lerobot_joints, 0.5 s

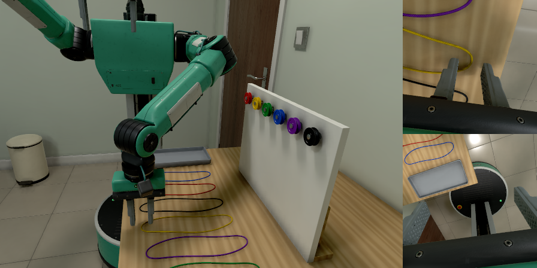R joints 125 18 -93 92 -56 97 -105, 501 -4 1250, 0 0 -100, 0 -100 0, 110. L joints 92 8 -123 52 -67 66 -136, 751 89 827, 0 0 -100, 9 -100 0, 30. Torso joints 620. Camera 1243 168 1241, -92 10 -37, 9 99 4
{"right_j1.pos": 125.3, "right_j2.pos": 17.9, "right_j3.pos": -92.5, "right_j4.pos": 91.7, "right_j5.pos": -56.1, "right_j6.pos": 97.1, "right_j7.pos": -104.7, "right_grip.pos": 100, "left_j1.pos": 91.9, "left_j2.pos": 7.8, "left_j3.pos": -123.2, "left_j4.pos": 52.2, "left_j5.pos": -67.0, "left_j6.pos": 65.6, "left_j7.pos": -136.0, "left_grip.pos": 27, "t1.pos": 620.3}

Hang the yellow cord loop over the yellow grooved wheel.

{"right_j1.pos": 125.3, "right_j2.pos": 17.9, "right_j3.pos": -92.5, "right_j4.pos": 91.7, "right_j5.pos": -56.1, "right_j6.pos": 97.1, "right_j7.pos": -104.7, "right_grip.pos": 100, "left_j1.pos": 90.8, "left_j2.pos": 7.4, "left_j3.pos": -123.3, "left_j4.pos": 51.2, "left_j5.pos": -67.4, "left_j6.pos": 65.0, "left_j7.pos": -136.3, "left_grip.pos": 27, "t1.pos": 620.2}
